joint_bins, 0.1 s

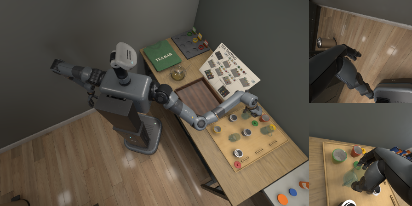R joints -26 56 44 79 29 -75 53, 197 -854 969, -2 0 -100, -4 -100 0, 48, tips 17 12 124, 26 77 125, 6 77 125, -13 41 58. L joints 16 95 -94 94 -94 34 -64, 97 472 683, -15 -50 -85, 44 -80 40, 96, tips 17 13 122, 29 -106 123, 6 -107 125, -18 -107 121. Torso joints 691. Base. Camera -337 -305 2000, 39 14 -91, 26 -97 -4

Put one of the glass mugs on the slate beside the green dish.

122 125 135 140 134 126 117 90 128 128 128 128 128 128 128 128 128 128 128 128 128 128 128 128 128 128 128 255 128 128 128 128 128 128 128 128 128 128 128 128 128 128 128 128
